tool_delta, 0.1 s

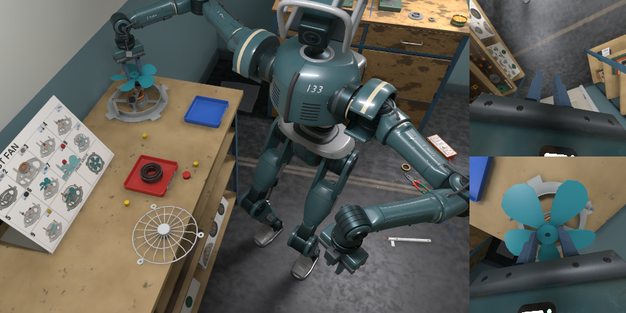R -412 888 1225, 0 100 0, -84 0 -54, 39. L 241 916 430, 0 100 0, 60 0 -80, 20. Base. Camera 1065, -1 75 66, 100 2 0

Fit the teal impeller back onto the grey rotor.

R466504521500499511490 L500500500 B500500500
